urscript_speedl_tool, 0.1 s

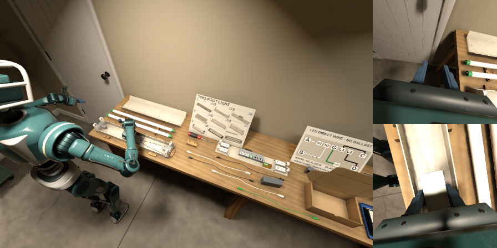R -411 1013 752, -26 94 23, 37 -12 92, 55. L -821 902 1013, 34 67 66, 89 -2 -45, 37. Base. Camera 1050, 1 76 65, 100 -1 0

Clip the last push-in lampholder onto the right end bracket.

speedl(in_tool([-0.007, 0.010, 0.005, 0.21, -0.02, 0.09]), a=5) # right
rq_move(149) # right
speedl(in_tool([0.000, 0.000, 0.000, 0.00, 0.00, 0.00]), a=5) # left
rq_move(170) # left
set_base([0.000, 0.000, 0.00])
